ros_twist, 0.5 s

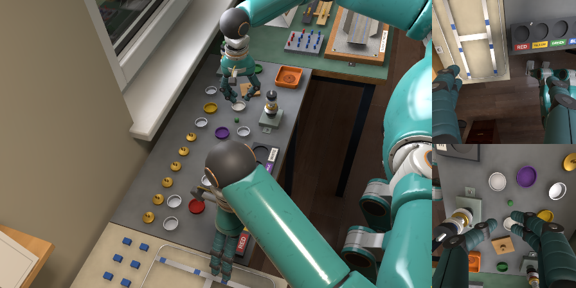R 552 46 101, 0 0 -100, 94 35 0, 20, tips 0 -19 145, 12 18 147, -12 18 147. L 331 460 175, 0 0 -100, 0 -100 0, 126, tips 0 75 145, 12 -74 147, -12 -74 147. Base. Camera 154 717 834, 39 -51 -77, -86 -50 -11

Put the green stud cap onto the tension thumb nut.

right_twist: {linear: {x: 0.022, y: 0.011, z: -0.111}, angular: {x: 0.01, y: 0.00, z: 0.33}}
right_gripper: {position: 0.020}
right_thumb: {thumb_x: 0.000, thumb_y: 0.000, thumb_z: 0.000}
right_index: {index_x: 0.000, index_y: 0.000, index_z: 0.000}
right_middle: {middle_x: 0.000, middle_y: 0.000, middle_z: 0.000}
left_twist: {linear: {x: 0.000, y: 0.000, z: 0.000}, angular: {x: 0.00, y: 0.00, z: 0.00}}
left_gripper: {position: 0.126}
left_thumb: {thumb_x: 0.000, thumb_y: 0.000, thumb_z: 0.000}
left_index: {index_x: 0.000, index_y: 0.000, index_z: 0.000}
left_middle: {middle_x: 0.000, middle_y: 0.000, middle_z: 0.000}
cmd_vel: {linear: {x: 0.000, y: 0.000}, angular: {z: 0.000}}
